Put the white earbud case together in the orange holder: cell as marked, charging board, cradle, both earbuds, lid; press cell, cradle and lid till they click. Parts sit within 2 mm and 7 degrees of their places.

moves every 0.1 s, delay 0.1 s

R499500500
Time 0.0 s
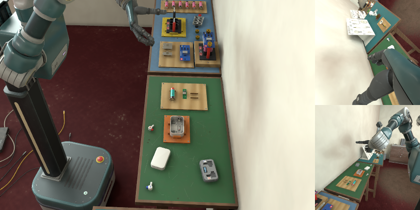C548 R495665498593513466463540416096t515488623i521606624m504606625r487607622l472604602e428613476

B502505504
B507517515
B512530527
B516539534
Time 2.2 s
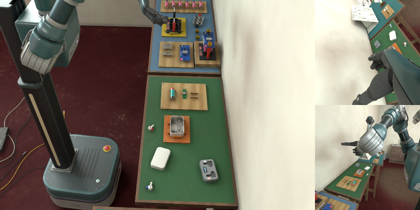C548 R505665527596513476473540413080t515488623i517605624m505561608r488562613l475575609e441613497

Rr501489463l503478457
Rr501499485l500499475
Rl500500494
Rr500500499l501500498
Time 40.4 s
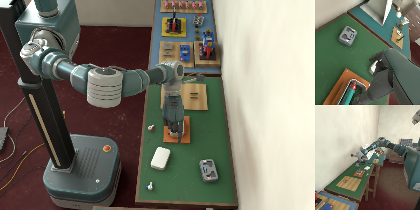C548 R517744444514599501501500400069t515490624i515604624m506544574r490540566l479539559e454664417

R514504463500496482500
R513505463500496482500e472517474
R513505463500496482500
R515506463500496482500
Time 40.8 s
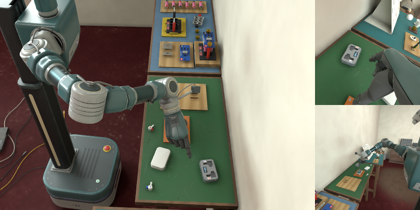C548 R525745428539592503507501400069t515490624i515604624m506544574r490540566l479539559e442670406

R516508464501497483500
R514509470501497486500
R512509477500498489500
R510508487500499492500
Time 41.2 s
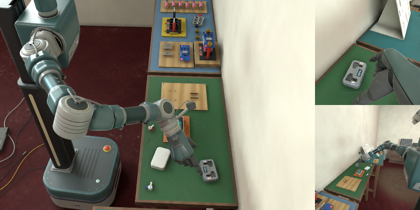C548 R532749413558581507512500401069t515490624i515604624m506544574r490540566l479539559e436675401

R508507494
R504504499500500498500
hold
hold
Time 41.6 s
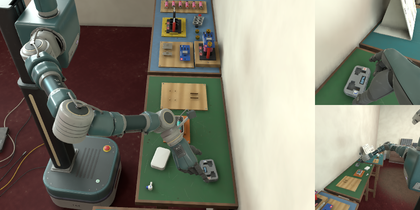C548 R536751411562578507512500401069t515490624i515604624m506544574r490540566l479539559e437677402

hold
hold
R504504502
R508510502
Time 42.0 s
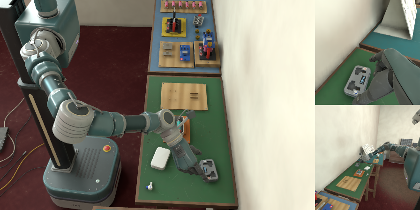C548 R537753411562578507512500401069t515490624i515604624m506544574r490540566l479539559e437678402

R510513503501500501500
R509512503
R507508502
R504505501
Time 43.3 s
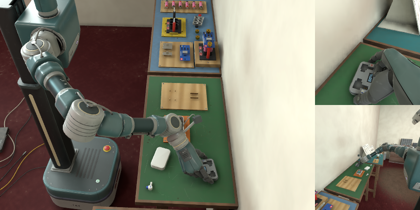C548 R541758411562578508512501401058t515496624i515596625m506544574r490540566l479539559e442681405

Rt500515502i500485502r500500497
Rt501515502m500500497r500500497l501500497
Rt501516501i501484501m500500497r500500497
Rm500500497r500500497l501501498
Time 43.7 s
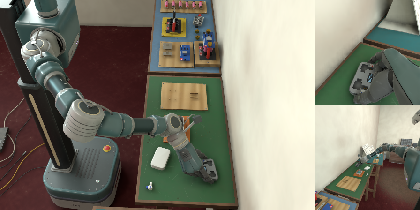C548 R541758411562578508512501401057t515497625i515595625m506544570r490540562l479539556e442681405

Rm500500497r500500497l500500498
hold
Rm500500497r500500497l500500498
R499497501
R499493501m500500497r500501498l500501498
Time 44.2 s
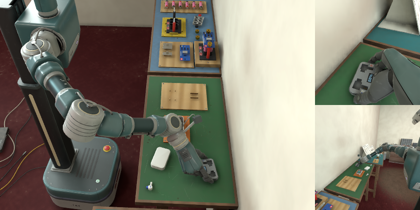C548 R541758411562578508512501401057t515497624i515594626m506544566r491540558l479540553e442681405

R499485502
R497476504e495489497
R490470511500501500500m500501499r499501499l500501499e493486496
R482468522500502500500e492486496
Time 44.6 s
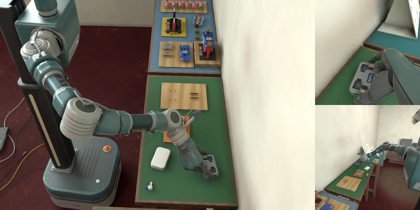C548 R538747415562578508511501401057t515497624i515594626m506544563r490541557l478541552e440676404

R474473532500503500500e493488497
R470482538500504499500i500485501r500502499
R467491541500504500500
R466498542500504500500
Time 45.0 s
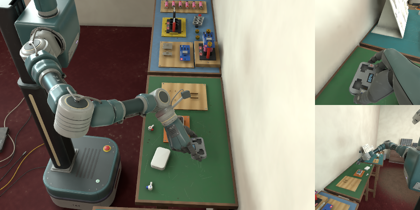C548 R525740430562578504506501400057t516497624i515594625m506545563r490543556l478542551e438672403

R466501542500504500500
R466502543500504500500e516501510
R467503543500504500500e521501514
R468504543500504500500
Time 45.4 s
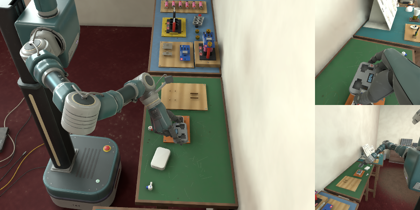C548 R512741445563578501501500400057t516497624i515594625m506545563r490543556l478542551e444673407

R471505540500504500500
R477506535501503500500
R486506526501503500500
R495506517
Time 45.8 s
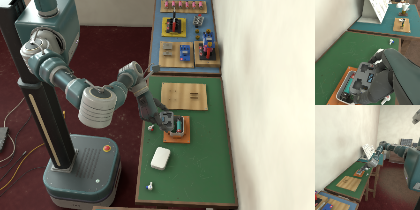C548 R503743459563578498495501400057t516497624i515594625m506545563r490543556l478542551e454677415

R500505510
hold
hold
hold
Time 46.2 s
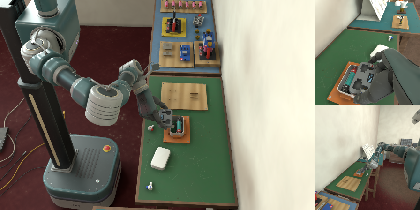C548 R503745461563578498495501400057t516497624i515594625m506545563r490543556l478542551e456678417

hold
R507501500499500500500
R514503499
R518504499499500501500
R519505499499500501500t499516501i501485501
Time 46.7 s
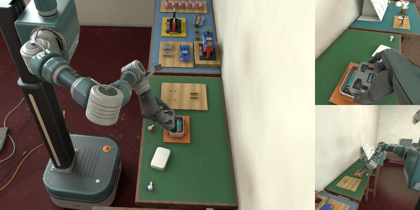C548 R507746460563578497495500400057t516497624i514594625m506545563r490543556l478542551e457678418

R517505500
R513506500499500500500
R507505500
R502506501
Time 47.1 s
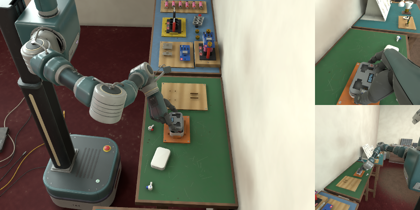C548 R514749460562579496495499400057t514497624i515595625m506545563r490543556l478542551e459679420

R500505501
R499505501t501512501i501489501
Rt500504501i500496501
Rt500499500i500501500
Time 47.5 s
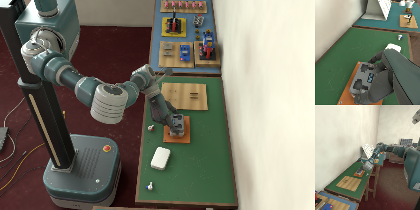C548 R514751460562578496495499400058t515497624i515595625m506545563r490543556l478542551e459680421

Rt500499500
Rt500498500i500501500
Rt500498500i500502500
Rt500496500i500505500m500500502r500499501l500499501
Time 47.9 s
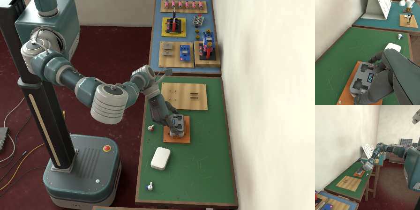C548 R514751460562578496495499400062t515494624i515598625m506545563r490543556l478542551e459680421

Rt500498500m500499506r500497503l500499504
Rm500500506r500498506l500499503
Rm500500506r500499504l501499506
Rm500500505r500500503l501499504
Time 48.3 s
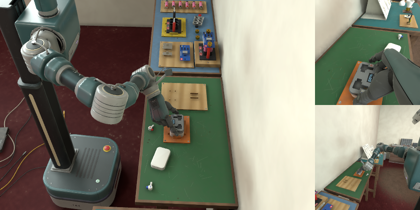C548 R514751460562578496495499400066t515492624i515602625m506544570r490540561l478540555e459680421

Rm500499504r500500502l501499504
Rr500500502
Rm500500501r500500502
Rm500500501r500500502
R499498501r500500502
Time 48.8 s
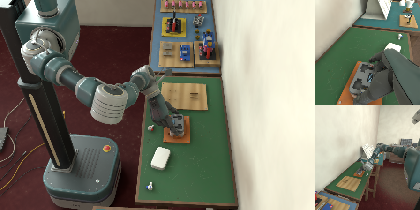C548 R514751460562578496495499400065t515492624i515602625m506543574r490540564l479539559e459680421

R499493501
R499487501t500503500i500496500
R498487503t500509500i500491500
R496491504t500512500i500487500
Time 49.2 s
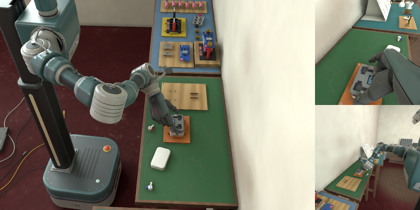C548 R514746460562578496495499400055t515498625i515594625m506543574r490540566l479539559e459678420

Rt500511500i500488500
Rt500511500i500488500
R499499501t500505500i500494500
Rt500504500i500496500
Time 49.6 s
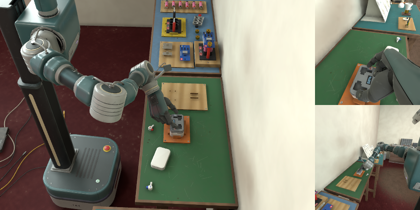C548 R513746460562578496495499400038t515509625i515582625m506543574r490540566l479539559e459678420

Rt500503500
Rt500503500
Rt501508499i501490499m500500499l500500499
R500500501t500501500i500499500m500501500l500500501
R500504501i500502500l500500501
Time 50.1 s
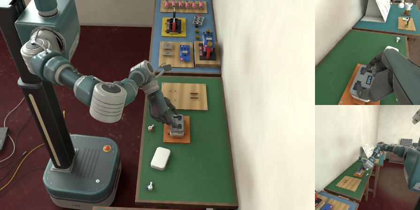C548 R513746460562578496495499400029t515516624i516575625m506544574r490540566l479539559e459678420

R500508502t500498500m500500501
R501509501
R502511501i500501500l500500499
R503514500t497499500
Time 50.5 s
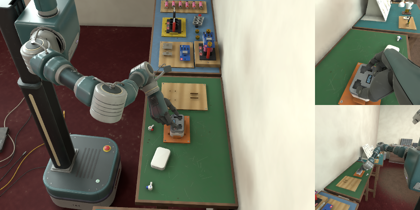C548 R513747461563578496495499400032t518514624i516580625m506544575r490540566l479539560e459679421

R503516500
R503516500t494498501i498501501
Rt493498501
Rt492498501
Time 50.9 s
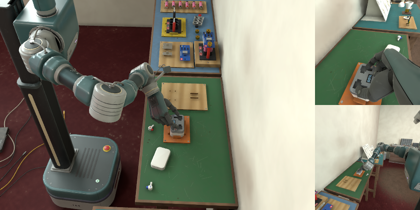C548 R514748461564577495495498400032t519515624i517580626m506544575r490540566l479539559e459680421

Rt491497500i497500500
Rt490497500i496500500
R503514500t489495500i496503500
R502511500500500503500t489494500
R502506500
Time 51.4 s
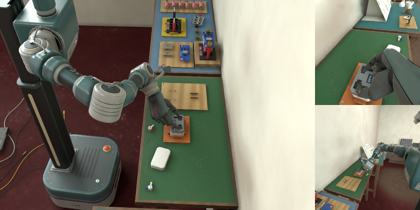C548 R514747461564577496495499400032t518515625i515580626m506544575r490540566l479539559e459679421

R502498500t489493499i497504500e500493500
R501491501i498505500
R499491502t491494499i500502500
Rt499497500i502499500
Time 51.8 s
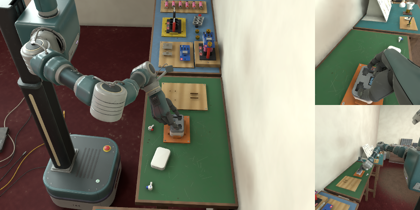C548 R515746460562579496495499400040t508509624i513584626m506544575r490540566l479539559e459677420

Rt506502501
Rt508504501
Ri501499500
Rt503502500
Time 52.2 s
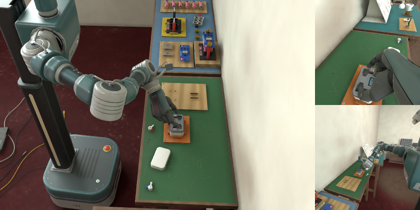C548 R515745460562579496495499400038t514510625i515583626m506544575r490540566l479539559e459676420

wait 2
Rt500497500i500503500
Rt500490500i500511500
Rt500483499i500518499
Rt500481498i500518498
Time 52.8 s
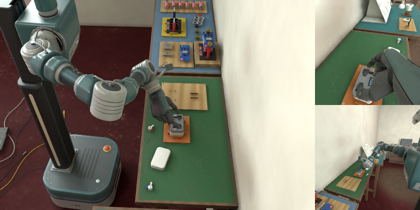C548 R514745460562579496495499400047t515505625i515590626m506544575r490540566l479539559e459676421

Rt500486498i500512498
hold
hold
hold
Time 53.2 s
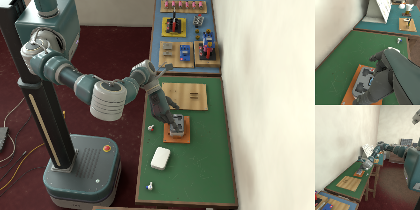C548 R514745460562579496495499400072t515488623i515606624m506544575r490540566l479539559e459676421

R496493496500502500500t500508502i500497501
R493488489500504501500t500514502i500492502
R489489480500506501500t500515500i500489502
R485493473500508501500t500511496i500488500
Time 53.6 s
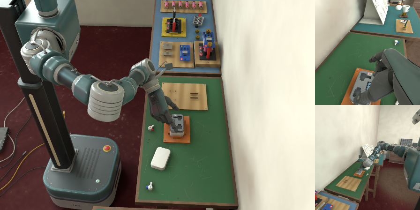C548 R512741455561579493490499401055t515501625i515597626m506544575r490540566l479539559e456675417

R483497470500509501500t500509490i500489494
R484500470500509502500t501511484i500490489
R484502470501509502500t501509486i501489483
R484502470501509502500t501511492i501490488
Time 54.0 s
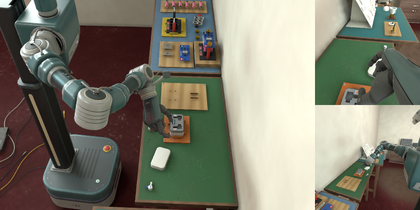C548 R504741440557581485475500403030t516516608i516579611m506544575r490540566l479539559e447675409

R483503470500509501500t501511497i502490494
R484503471500509501500t500505499i501490499
R484503471500509502500i501495500
R484503470500509502500i500496500e478498487
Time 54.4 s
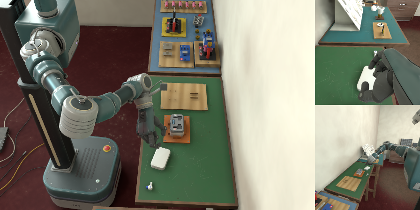C548 R498743426552582478463499407018t517523606i517569608m506544575r490540566l479539559e438676402

R484503470501509501500t500501500
R484503470501509501500t501503500
R484504470501509502500t500501499i500498499m500500499
R485505470500509502500t500505498i501494497m500500498r500500499l500500499
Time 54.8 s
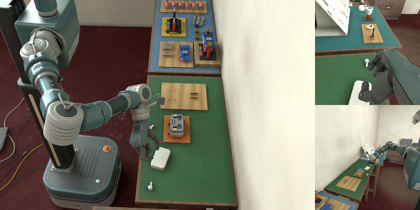C548 R492745414548584474452500412016t517525606i517567608m506544575r490540566l479539559e428676397

R486507471500509501500t500501500i500499500m500500499r500500501l501500500
R487510471501509501500t501505499i501496499m500500499r500500499l500500499
R489512474501507501500t500500501i499503501m500500501r500500501l500500501
R492513479500506501500
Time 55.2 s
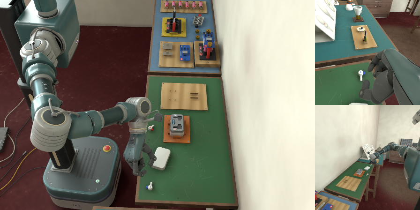C548 R487749401543585469442500419010t517528605i518564607m506543573r490540565l479539559e421678394

R497512487t500498501
R500510494500502500500
R500505498
hold
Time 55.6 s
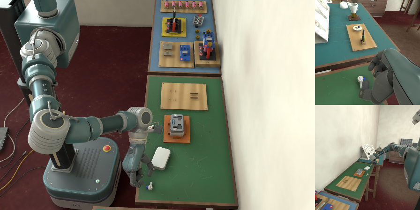C548 R487754397541585468438500421013t517527606i517567607m506543574r490540566l478539560e421680394

hold
hold
R502506499
R504512497t500501500
R505514496
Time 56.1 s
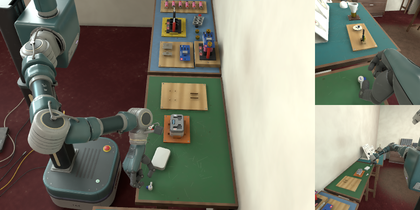C548 R487755396541585468438500421013t517527606i517567607m506543574r490540566l478539560e422680395

R506512497
R504509498e507501502
R502506498e505500502
R501503499
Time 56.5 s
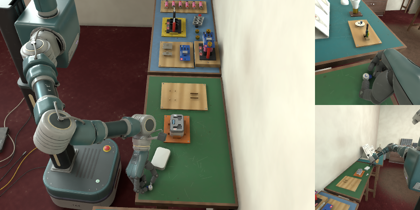C548 R490761394541585468438500421013t517527606i517567607m506543574r490540566l478539560e425681396

hold
hold
Rt500502500i500498500
Rt500505500i500496500
Ri500495500
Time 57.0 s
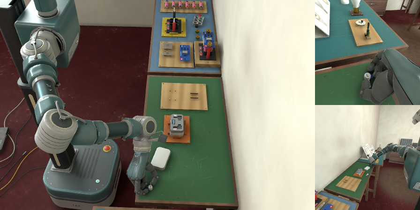C548 R490761394541585468438500421010t517529606i517565607m506543574r490540566l478539560e425681396

Ri500495500
Ri500495500
Rt500501500i500495500
Rt500502500i500495500
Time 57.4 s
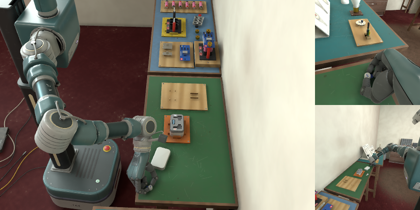C548 R490761394541585468438500421004t517532607i518559608m506543574r490540566l478539560e425681396

Rt500499499i500499499
Rt501502498i501498498m500500498r500501498l500500498
Rm500500497r500500497l501500497
Rt500504499i500497499m500500497r500500497
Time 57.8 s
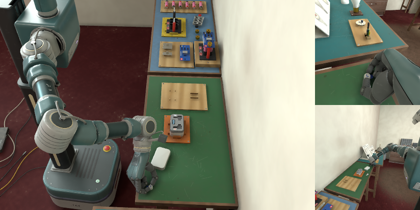C548 R490761394541585468438500421003t518533606i519559608m507544572r490540564l479539558e425681396

Rt499502499m500500497r500500497l501501497
Ri500497499m500500497r500500497
Rt500501499m500500497r500501498
Rl500500499
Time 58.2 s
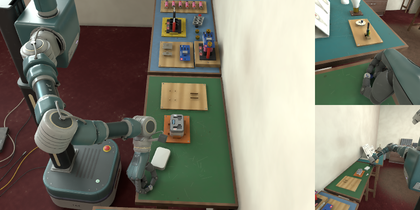C548 R490761394541585468438500421003t518533606i518559608m507544568r490540561l479540555e425681396

R499498501
R499495501
R499490502
R500481503500499500500
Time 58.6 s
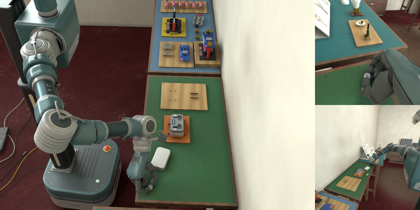C548 R490758394541585468439500421003t518533606i518559608m507544568r490541561l479540555e424681396

R501473505500497500500
R505467514501491500500
R509466524501484500500
R513472534502477500500
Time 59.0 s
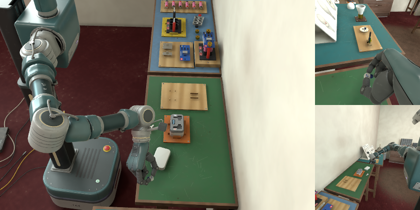C548 R492746400545586475450501414003t518533606i518559608m507544568r490541561l479540555e420677394

R516482541502472501500
R518491544502469501500e499495500
R519497545503468501500e501495501
R519499546503468502500e503496501
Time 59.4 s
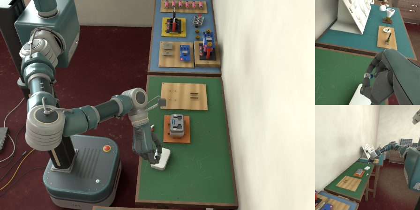C548 R501742422549587503498504400003t518533606i518559608m507544568r490541561l479540555e420674394

R519499546502468502500e506496502
R519500546502468502500t500502499i501496498r499500499
R520500546502468502500r499501499l500501499
R520500546502468502500t500503499m500501499r500501498
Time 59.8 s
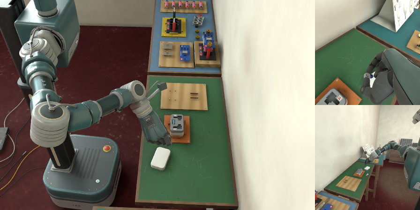C548 R508742440541588523538507408003t518533606i518559608m507544568r490541560l479540554e424673396

R521500546502469503500m500501498r500501498l500501499
R520501544501470503500l500500499e519494509
R519503541501472502500i501496498m500500498r500501498l500500499e520493510
R515505533501478502500e518496509
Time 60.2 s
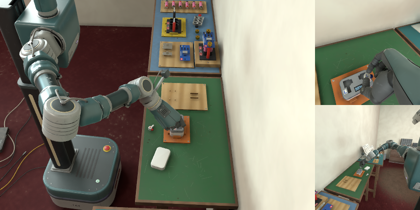C548 R516742459523589539574510434004t518533607i519559608m507545565r490542558l478541553e433670400

R511507524501484501500e515498508
R506509515500490500500e510502505
R502508508500495500500t500502498i500496498
R500505504i500497498
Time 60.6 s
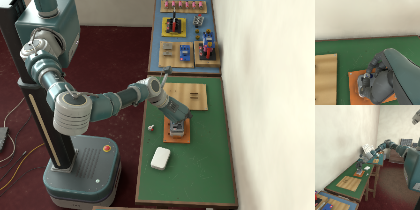C548 R519746466515589543584511447004t518533607i519559608m507544565r490543557l478541553e438671403

Rt500501499i500497499m500500502r500499501l501500501
R500500501500500500500r500499502
Rt499501499m500500502r500499502l501499502
hold
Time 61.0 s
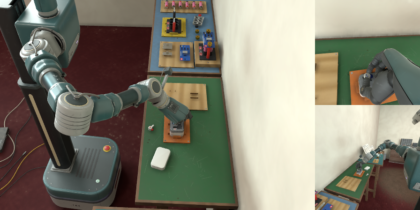C548 R519747467514589543584512448004t518533606i518559608m507544567r490542559l479540554e438671403

hold
R498502502499501499500
R497505502498501498500
R497506502498501498500
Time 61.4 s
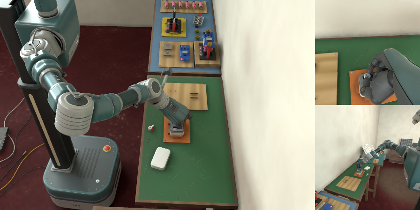C548 R518748467516589542584510447004t517533606i518559608m507544567r490541560l479540554e438672403

R498505501
R499503501
R500503501
R500503501500500499500
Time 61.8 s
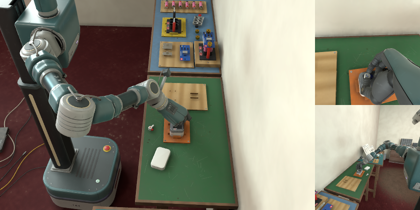C548 R518750467517590541584509446004t517533606i518559608m507544567r490541560l479540554e439673403

R499502501
R499501501500500496500
R499501501499500493500
R499501501499500491500
